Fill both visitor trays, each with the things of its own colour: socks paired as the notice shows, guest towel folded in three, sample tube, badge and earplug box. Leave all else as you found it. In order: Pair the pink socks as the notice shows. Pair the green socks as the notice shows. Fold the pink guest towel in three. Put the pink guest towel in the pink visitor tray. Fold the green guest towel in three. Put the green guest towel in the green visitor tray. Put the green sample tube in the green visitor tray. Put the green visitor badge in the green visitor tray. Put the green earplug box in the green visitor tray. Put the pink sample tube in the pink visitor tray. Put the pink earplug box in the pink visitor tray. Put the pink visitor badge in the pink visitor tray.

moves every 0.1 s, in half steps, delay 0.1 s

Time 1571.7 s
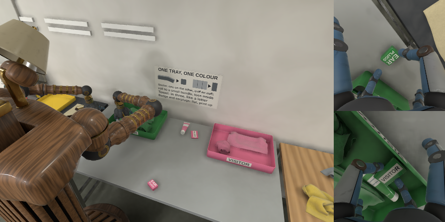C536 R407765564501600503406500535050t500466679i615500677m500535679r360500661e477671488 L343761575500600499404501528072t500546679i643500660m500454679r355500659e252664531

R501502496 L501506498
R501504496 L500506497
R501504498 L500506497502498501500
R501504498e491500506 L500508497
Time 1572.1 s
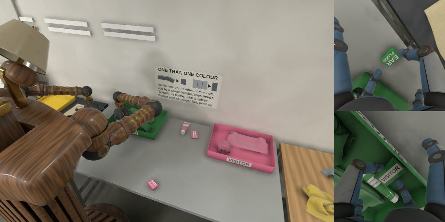C536 R407766564501600503406500535050t500466679i615500677m500535679r360500661e477671488 L343763575500600499404500528072t500546679i643500660m500454679r355500659e252665531

R501504498499500502500 L502510497
R501504498 L501510498
R502504497 L501508498
R502504497 L500508497
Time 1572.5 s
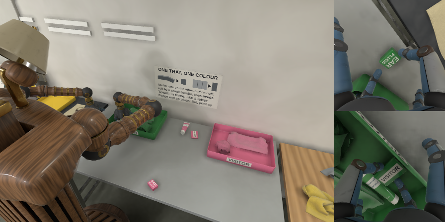C536 R407768564501600503406500535050t500466679i615500677m500535679r360500661e476671488 L343765575500600500404500527072t500546679i643500660m500454679r355500659e252666531

R501504498 L500508497
R501504498 L500508497500498500500
R501504498498500499500 L501510498
R501506498 L501510498
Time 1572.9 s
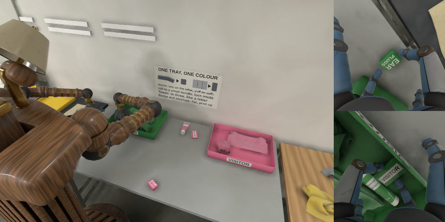C536 R407769564501600502406500535050t500466679i615500677m500535679r360500661e476672488 L343767575500600500404500527072t500546679i643500660m500454679r355500659e252668531

R501504498 L500508497
R504502498 L500506497502500501500
R502502497 L501504498
R501502498 L501502498
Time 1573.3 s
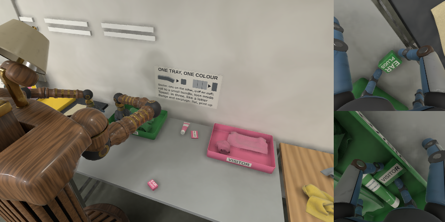C536 R407770564501600502406500535050t500466679i615500677m500535679r360500661e475673489 L343770575500600500404500527072t500546679i643500660m500454679r355500659e253669531

L500502497500498500500
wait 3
Rt500504498m500494498
Rt500499500m500499500
Rm500501500
Rt500499500m500502500
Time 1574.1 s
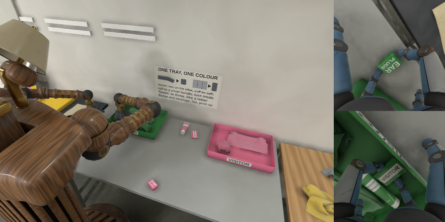C536 R407770564501600502406500535052t500464679i615500677m501535679r360500661e475673489 L343770575500600500403500526072t500546679i643500660m500454679r355500659e253670531

Rt500498500m500503500
Rt500497500i502500499m500504500
Rt500493500i514500493m500507500r498500499
Rt500493500i517500491m499508501r499500501
Rt500493500i521500488m499508501r495500498
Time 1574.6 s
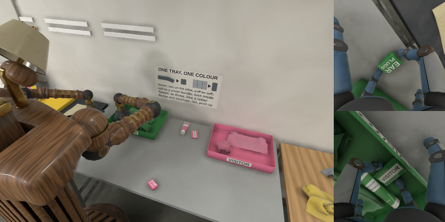C536 R407770564501600502406500535060t500460679i622500674m501540678r359500660e475673489 L343770575500600500403500526072t500546679i643500660m500454679r355500659e253670531

Ri514500491m499506501
Rt500501500i512500492r497500498
Ri509500493m499504501
hold
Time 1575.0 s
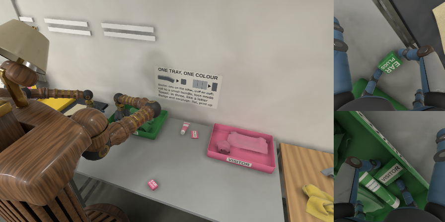C536 R407770564501600502406500535069t500456679i641500662m500544678r354500658e475673489 L343770575500600500403500526072t500546679i643500660m500454679r355500659e253670531

Ri503500497
Ri503500497
hold
Rm500502501
Ri504500496
hold
Lt500497501m500502501
Ri503500497
Rm500502501 Lt500497501
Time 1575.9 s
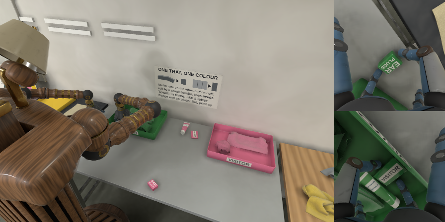C536 R407770564501600502406500535067t500457679i643500660m500544679r354500658e475673489 L343770575500600500403500526070t500544679i643500660m500454680r355500659e253670531

Lt500497501m500502501
Ri503500497m500501501 Lt500497501m500502501
Lt500497501m500502501
Lt500497501m500502501
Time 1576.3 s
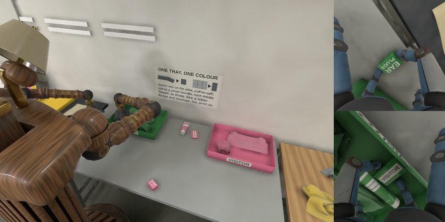C536 R407770564501600502406500535067t500457679i642500661m500544679r354500658e475673489 L343770575500600500403500526064t500541681i643500660m500457681r355500659e253670531

Ri503500497m500501501 Lt500497501m500502501
Lt500497501m500502501
Ri503500497 Lt500496500m500502500
Ri503500497 Lt500495500m500502501
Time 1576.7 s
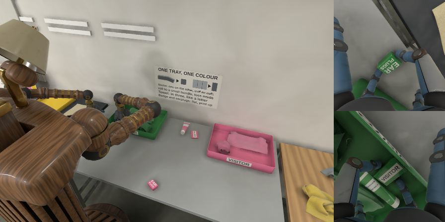C536 R407770564501600502406500535067t500457679i640500663m500543679r354500658e475673489 L343770575500600500403500526059t500537682i643500660m500459682r355500659e253670531

Ri503500497m500501501 Lt500495499m500502500
Ri507500494 Lt500495499m501502500
R502494497 Lt500494499m501502501
R502482497i507500494 Lt500493498
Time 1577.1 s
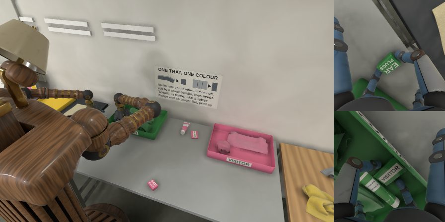C536 R407770564501600502406500535067t500457679i641500662m500544679r354500658e475673488 L343770575500600500403500526057t500534682i643500660m500458683r355500659e253670531

R500464497m500499499 Lt500493498m501503500
R500450497e502474504 Lt500491497
R505442494e510466500 Lt500491497
R510438490e515466496
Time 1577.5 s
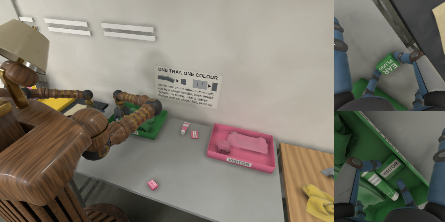C536 R407762564501600502406500535066t500457679i646500658m500543679r354500658e477669489 L343770575500600500403500526055t500530681i643500660m501455684r355500659e253670531

R517438483 Li501500499e508494506
R528444476500502500500 Lt500492497
R535452469 Lt500491496
R540456465 Lt500490495
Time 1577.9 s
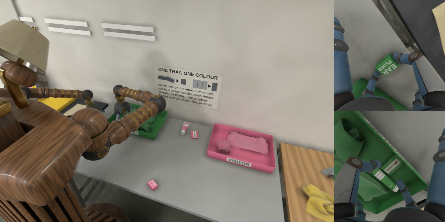C536 R412749560501600503407500536066t500457679i646500658m500543679r354500658e483662486 L343770575500600500403500526054t500527681i642500662m501454685r355500659e253669531

R544462463500500500500 Lt500490495
R545470461e545480466
R548478458500500500500
R550484457
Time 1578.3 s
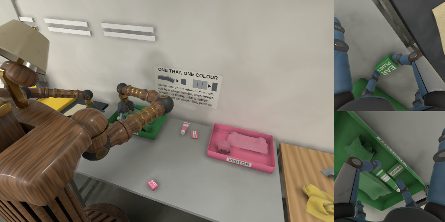C536 R421742552501600504407500536066t500457679i646500658m500543679r354500658e494657478 L343770575500600500403500526054t500524679i641500662m501451685r355500659e253669531

R552490456
R552492456e539494459
R552492456500500500500e538492458
R552490456e540492455
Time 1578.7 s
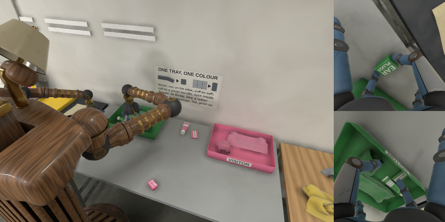C536 R432739542501600504407500536066t500457679i646500658m500543679r354500658e504655468 L343770575500600500403500526054t500524679i641500662m501451685r355500659e253668531

R552492456e537494453
R552490456e535494451 Le509500504
R549490459500500500500 Lt500497500i502500499m500506499
R541496463 Lt500496500
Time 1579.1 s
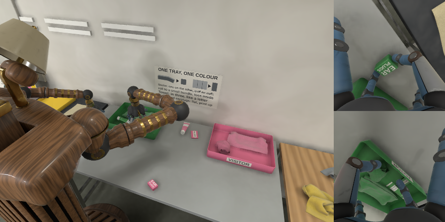C536 R444738533501600505407499536066t500457679i646500658m500543679r354500658e513652456 L343770575500600500403500526054t500524679i641500662m501451685r355500659e253668531

R533492472
R524496480 Lt500494498
R514498488
R506498492 Lm501506499
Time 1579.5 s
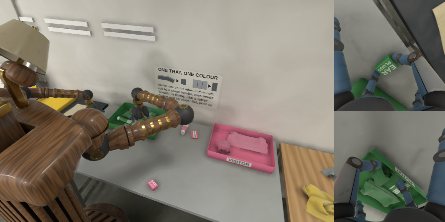C536 R450737528501600505407499536066t500457679i646500658m500543679r354500658e518652447 L343770575500600500403500526056t500525681i643500660m501450685r355500659e253669531

hold
Lm501505499
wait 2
Lt500496498m501504499
L501498498t500499500m500501500r499500500
Lt500501500m500499500
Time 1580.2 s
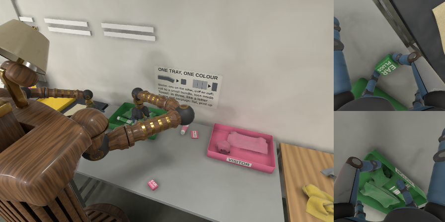C536 R451737527501600505407500536066t500457679i646500658m500543679r354500658e519652447 L343770575500600500403500526056t500525681i643500660m501450685r355500659e253669531

Lt500502500
R501498498501500498500 L500498497t500502500m500498500
Lt500502500m500497500
Lt500504499m500495499
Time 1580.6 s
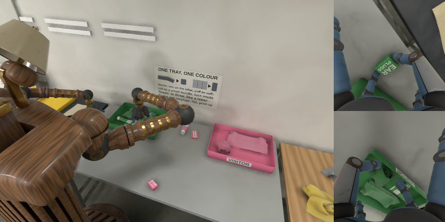C536 R451737527502600505407500536066t500457679i646500658m500543679r354500658e519652447 L343770575500600500403500526060t500528681i643500660m501448685r355500658e253669531

Lm500495499
Lm500499499
Lt500503500i502500499m499511498
Lt500502500i502500498m499517497
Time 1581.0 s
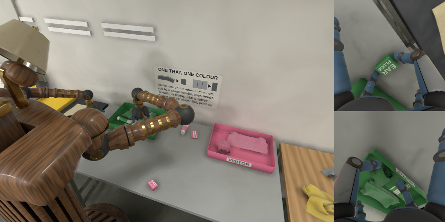C536 R451737527502600505407500536066t500457679i646500658m500543679r354500658e519652447 L343770575500600500403500526067t500531680i643500660m501445684r355500658e253668531

Lt500501499i502500498m499519496
Li502500498m499514497r499500499
Lt500493498i501500499m500510496
Lt500488496i496500503m500512495r502500502
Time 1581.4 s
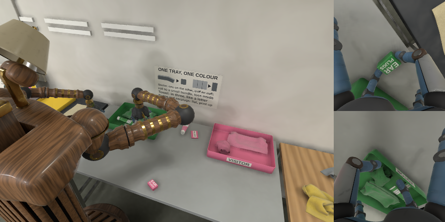C536 R451737527502600505407500536066t500457679i646500658m500543679r354500658e519652447 L343770575500600500403500526056t500535680i645500658m500459682r354500658e253668531

Lt500484494i492500506m500515493r507500506
Lt500487494i492500506m500517493
Lt500489495i492500506m500518493r508500507
Li492500506m500519493r508500506
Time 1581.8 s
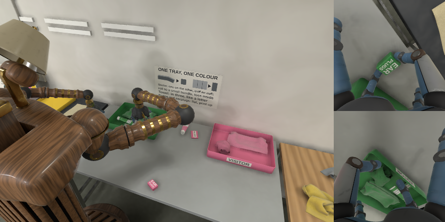C536 R451737527502600505407500536066t500457679i646500658m500543679r354500658e519652447 L343770575500600500403500526055t500531679i638500663m500457681r360500663e253668531

Li492500505r508500506
Li492500505r507500505
Li492500505
Li493500504
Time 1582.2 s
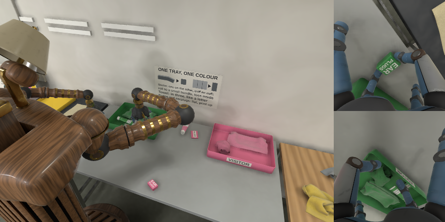C536 R451737527502600505407500536066t500457679i646500658m500543679r354500658e519652447 L343770575500600500403500526055t500532679i629500670m500458681r371500671e253668531

Li493500504r499500499
Li492500504
hold
Li494500503
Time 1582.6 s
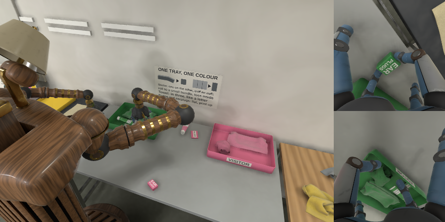C536 R451737527502600505407500536066t500457679i646500658m500543679r354500658e519652447 L343770575500600500403500526055t500532679i620500674m500458681r375500674e253668531

R498500499t500502500m500497500 L500496497
R499500502t500504500m500495500 L500486497
R500498507t500504500 L501476498500498500500
R501498513t500504500m500496500 L501464498
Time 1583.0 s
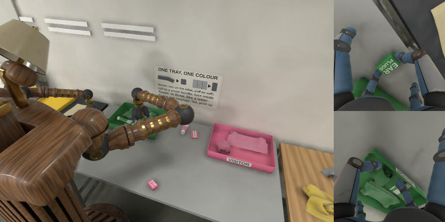C536 R451737528502600505407500536060t500460679i646500658m500540679r354500658e519652447 L343768575500600500403500526055t500532679i616500677m500458681r376500674e253668531

R503500517t500503499i499500500m500495498r501500501e491500516 L503454500500496500500
R503500520500498500500t500501500i500500499m500498500r500500499e491500516 L506448499500492500500
R501500523t500502499i500500499m500497499r501500500e489502519 L508450499500488500500e508486506
R500500524t500504499i497500503m500494498r502500502 L513454499500480500500e513484509
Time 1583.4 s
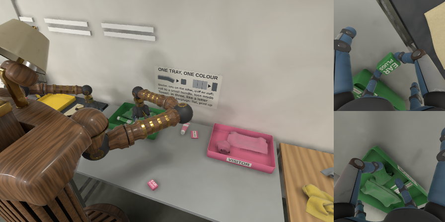C536 R451737532502600505406500535053t500463678i645500658m500536678r356500659e517652450 L344758575500600500402500521055t500532679i616500677m500458681r376500674e252663532

R501500523t500500501i501500500m500499500r497500497 L518460503500472500500
R501500523t500502500i499500502m500496499r497500497 L523462506500470500500
R499500522502498501500t500498501i502500499m500504502r495500496 L527466507500472500500
R498500520 L530470509500472500500t500489495m501518493
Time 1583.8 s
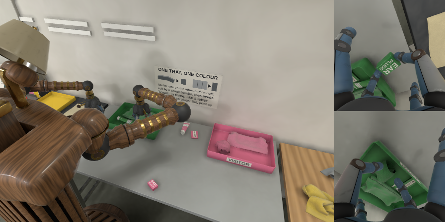C536 R451737538502600504406500535048t500465678i645500659m500533677r359500662e515652453 L348750577500600500400500500055t500532679i616500677m500458681r376500674e254660533

R500500520 L530476509500470500500
R500500517r496500496 L530482509500470500500e533494516
R500500517 L531488508500472500500
R498500516500498500500r497500497e485500521 L533492509503472500500
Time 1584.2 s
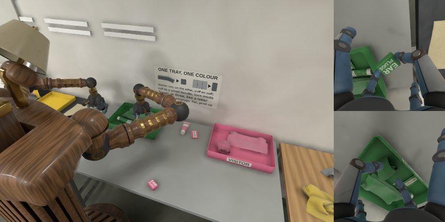C536 R451738543501600505406499534053t500463679i645500659m500536679r356500660e513653456 L355745579500600500403499477055t500532679i616500677m501458681r376500674e260658536

R500500517r496500496e485500521 L533496509503470500500
R501500516e489500515 L532496511503470500500
R499500514e489504515 L533496509500472500500
R499498514 L535494510502472501500
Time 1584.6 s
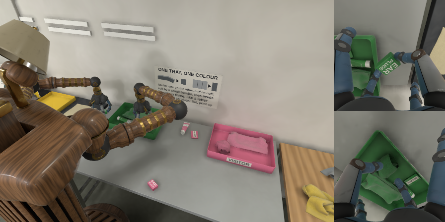C536 R451738547501600504406500533053t500463679i645500659m500536679r357500660e511653459 L362745582499600501410500456055t500532679i616500677m501458681r376500674e267658539

R499500514 L537496510503470500500
R499500514500498500500 L538496513503470500500
R498500513 L539498511503472500500e545504513
R499500512 L540498509503472500500e549502514
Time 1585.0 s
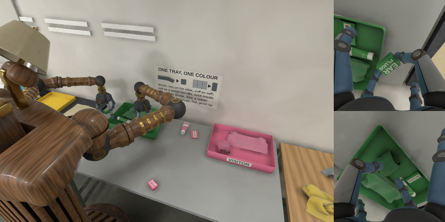C536 R451738551501600504405500532053t500463679i645500659m500536679r357500660e509653462 L371744585499600502423500436055t500532679i616500677m501458681r376500674e275659542

R499500512500500500500 L539498511503470500500e546504511
R499500512 L541498512501470498500m499518494e551504512
R500498510 L542496513501472498500
R499498509 L545496513503472500500
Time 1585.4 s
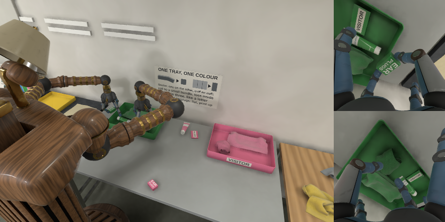C536 R451739554501600504405500532053t500463679i645500659m500536679r357500660e507654464 L380744588498600502440501420055t500532679i616500677m501458681r376500674e284659544

R499500509 L545498513503472500500
R500500507 L541498512503474500500
R499498504 L533498509503478500500
R498498503500498500500 L525496506503484500500
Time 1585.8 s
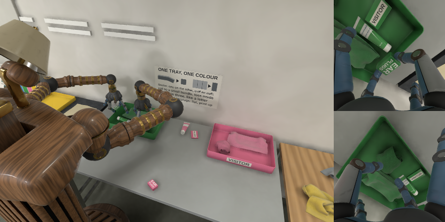C536 R451739556501600504405500532053t500463679i645500659m500536679r357500660e506654466 L389744591498600503458501409055t500531679i616500677m500457681r376500674e295660546

L516496505500490500500
L509498501500496500500
R500498500
hold
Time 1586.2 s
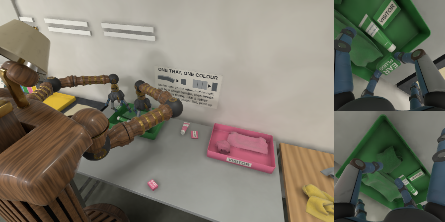C536 R451739557501600503405500531053t500463679i645500659m500536679r357500660e506654466 L393744592497600503464501407055t500531679i616500677m500457681r376500674e300661546

hold
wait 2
L497498498500498500500
R497498498 L496498499
hold
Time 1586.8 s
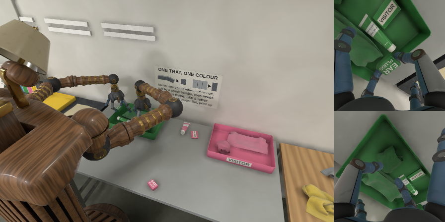C536 R451739557501600504405500531053t500463679i645500659m500536679r357500660e506654466 L392744592497600503464502407055t500531679i616500677m500457681r376500674e300661546

hold
hold
Lt500491497m500513496r498500499
hold
L500498497
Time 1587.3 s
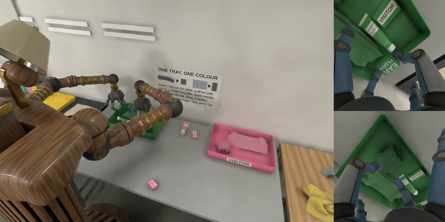C536 R451739557501600504405500531053t500463679i645500659m500536679r357500660e505654466 L392744592497600503465502406055t500532679i616500677m500457681r376500674e300661546

Lt500491496
Lr498500499
hold
Lr498500499
hold
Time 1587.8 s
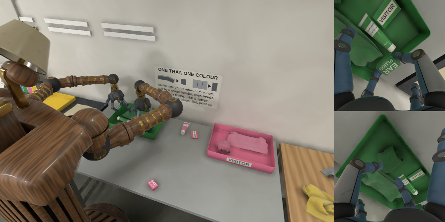C536 R451739557501600504405500531053t500463679i645500659m500536679r357500660e505654466 L392744592497600503465502406055t500531679i616500677m500457681r374500673e300661546

hold
B500498500
B500491500
B500480500
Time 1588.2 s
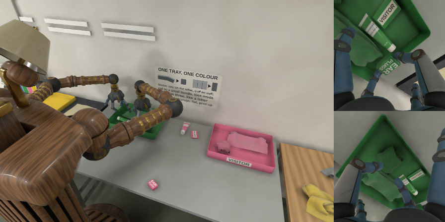C536 R451739557501600504405500532053t500463679i645500659m500536679r357500660e506654466 L393744592497600503465502407055t500531679i616500677m500457681r372500672e300661546

B500470500
B500461499
B499453498
B499447499
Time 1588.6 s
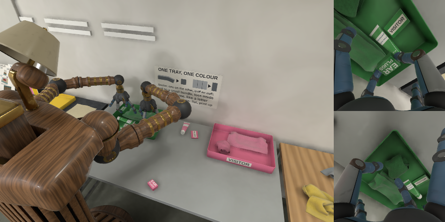C536 R465739552501600503405500532053t500463679i645500659m500536679r357500660e517654462 L407744587498600503464502407055t500531679i616500677m500457681r372500672e312661542

B500442499
B500439499
B500437499
B500437499
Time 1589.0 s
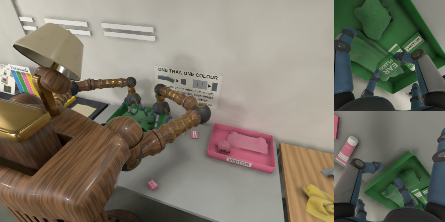C536 R490739542501600504405500532053t500463679i645500659m500536679r357500660e541654452 L432744578497600503464502407055t500531679i616500677m500457681r372500672e336661533

B499438499
B499441499
B500446499
B500453499
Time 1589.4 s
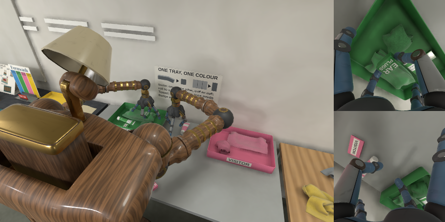C536 R517739532501600504405499532053t500463679i645500659m500536679r357500660e567654442 L458744568497600503464502407055t500531679i616500677m500457681r372500672e362661524

B500461499
B500469499
B500479499
B500489500
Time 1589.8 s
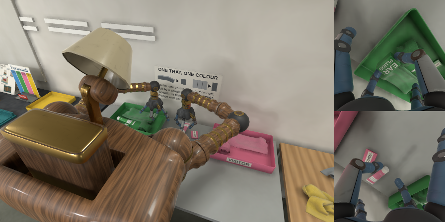C536 R532739526500600504405499533053t500463679i645500659m500536679r357500660e584654436 L474744562497600503464502407055t500531679i616500677m500457681r372500672e379661517

hold
hold
hold
hold
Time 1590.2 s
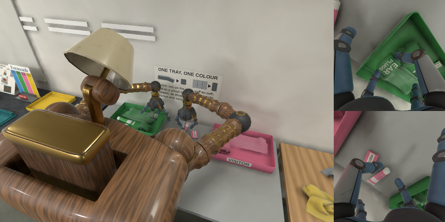C536 R533739526501600504405500532053t500463679i645500659m500536679r357500660e587654435 L475744562497600503464502407055t500531679i616500677m500457681r372500672e382661516

hold
hold
hold
hold
